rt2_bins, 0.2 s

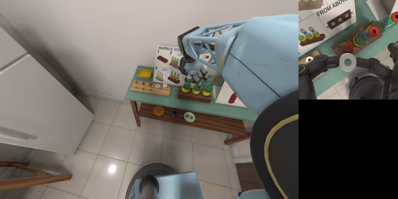R 274 736 221, 39 19 -90, 58 -81 9, 29, tips 0 -28 157, 30 95 176, 0 24 159, -30 95 176. Base. Head 83 55. Camera -51 275 675, 7 56 -82, 99 -12 0

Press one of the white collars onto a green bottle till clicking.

0 138 135 127 128 128 128 231 128 128 128 128 128 128 128 128 128 128 128 128 128 128 128 128 128
